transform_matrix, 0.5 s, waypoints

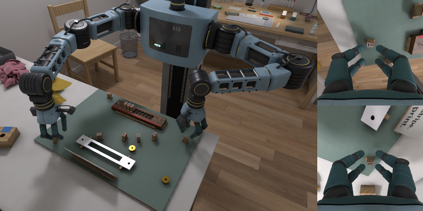R 628 -196 60, 0 0 -100, 87 50 0, 24, tips 19 -20 131, 19 20 131, -19 20 131, -19 -20 131. L 377 231 63, 0 0 -100, -21 -98 0, 24, tips 19 20 131, 19 -20 131, -19 -20 131, -19 20 131. Base. Camera 915 352 659, -67 -32 -66, -46 89 4
right matrix: -0.498 0.867 0.001 0.628 0.867 0.498 0.000 -0.196 0.000 0.001 -1.000 0.060; gripper: 0.024; thumb: 0.019 -0.020 0.131; index: 0.019 0.020 0.131; middle: -0.019 0.020 0.131; ring: -0.019 -0.020 0.131
left matrix: 0.977 -0.215 -0.001 0.377 -0.215 -0.977 0.004 0.231 -0.001 -0.004 -1.000 0.063; gripper: 0.024; thumb: 0.019 0.020 0.131; index: 0.019 -0.020 0.131; middle: -0.019 -0.020 0.131; ring: -0.019 0.020 0.131
base: 0.000 0.000 0.000

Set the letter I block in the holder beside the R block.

right matrix: -0.505 0.863 -0.001 0.627 0.863 0.505 0.000 -0.196 0.000 -0.001 -1.000 0.038; gripper: 0.016; thumb: 0.019 -0.016 0.131; index: 0.019 0.016 0.131; middle: -0.019 0.016 0.131; ring: -0.019 -0.015 0.131
left matrix: 0.977 -0.215 0.000 0.377 -0.215 -0.977 0.003 0.231 -0.001 -0.003 -1.000 0.063; thumb: 0.019 0.020 0.130; index: 0.019 -0.021 0.131; middle: -0.019 -0.021 0.131; ring: -0.019 0.021 0.131
